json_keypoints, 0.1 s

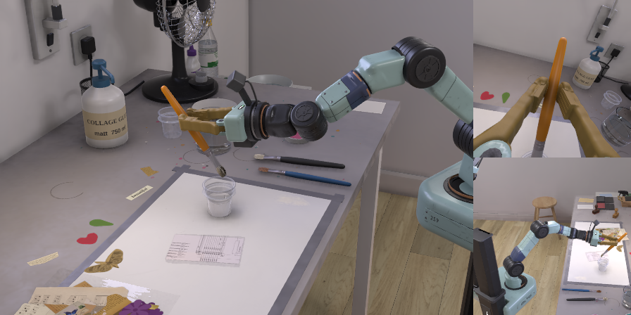R 461 -346 185, 43 -89 -15, -90 -43 0, 13. Camera 1113 558 671, -57 -68 -45, -76 65 -1
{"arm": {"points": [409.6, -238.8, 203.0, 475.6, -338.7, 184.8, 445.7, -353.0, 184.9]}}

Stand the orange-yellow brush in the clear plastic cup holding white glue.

{"arm": {"points": [409.5, -245.0, 194.1, 469.0, -349.8, 185.1, 443.8, -360.5, 185.1]}}
